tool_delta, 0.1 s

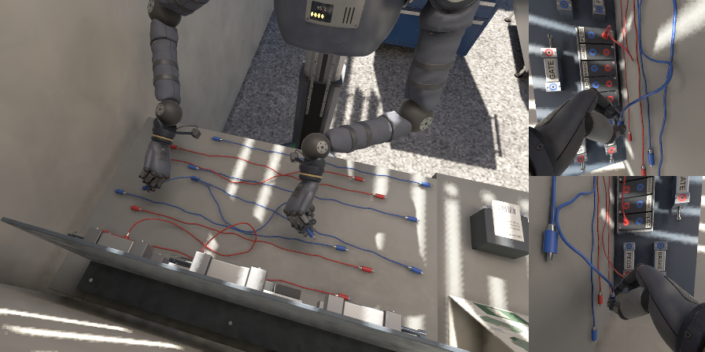R -350 780 399, -63 69 -35, 39 -11 -91, 2, tips 17 34 124, 16 58 126, 6 45 63, -10 43 56, -22 42 51. L 106 768 256, 39 67 -63, 83 4 56, 2, tips 16 -34 124, 16 -58 126, 7 -45 63, -10 -43 56, -22 -42 51. Base. Camera 848, -1 88 48, 100 1 0

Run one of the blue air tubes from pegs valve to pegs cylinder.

R502526495485503490498t500510497i501489497m500500500r500500500l501500500 L511462478514503509498t500491497i501508497m500500500r500500499l501501500 B500500500
